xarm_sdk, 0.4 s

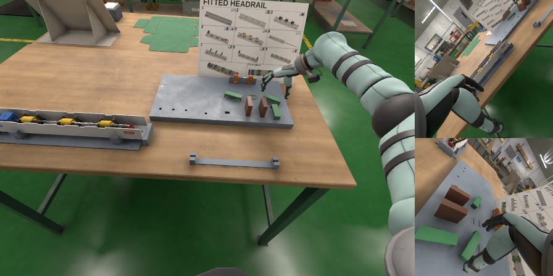R 623 -454 43, 0 0 -100, 76 65 0, 74, tips 12 -4 104, 20 82 105, 5 82 105. L 423 337 132, 0 0 -100, -91 42 0, 48, tips 13 2 104, 12 -80 105, 5 -36 62. Base. Head -18 42. Camera 146 -26 465, 61 -23 -76, -30 -95 4
right.set_servo_cartesian([623.2, -453.8, 43.4, -179.7, 0.0, 130.5])
right.set_gripper_position(779)
right.move_thumb(12.4, -4.3, 104.4)
right.move_index(19.7, 82.0, 105.0)
right.move_middle(5.1, 82.3, 104.9)
left.set_servo_cartesian([422.8, 337.4, 132.1, 179.8, 0.1, -115.1])
left.set_gripper_position(504)
left.move_thumb(12.7, 2.1, 104.0)
left.move_index(12.4, -80.3, 104.7)
left.move_middle(5.2, -36.4, 61.8)
base.move(0.0, 0.0, 0.0)
head.move(-17.9, 41.8)

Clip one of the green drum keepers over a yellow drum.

right.set_servo_cartesian([623.7, -453.6, 30.8, -179.8, 0.0, 130.5])
right.move_thumb(12.5, -4.3, 104.5)
right.move_index(19.6, 81.6, 105.0)
right.move_middle(5.0, 82.0, 104.9)
left.set_servo_cartesian([422.9, 337.2, 132.1, 179.8, 0.0, -115.1])
left.set_gripper_position(499)
left.move_thumb(12.7, 2.2, 104.0)
left.move_index(12.6, -80.3, 104.1)
left.move_middle(5.2, -36.3, 61.2)
base.move(0.0, -0.1, 0.0)
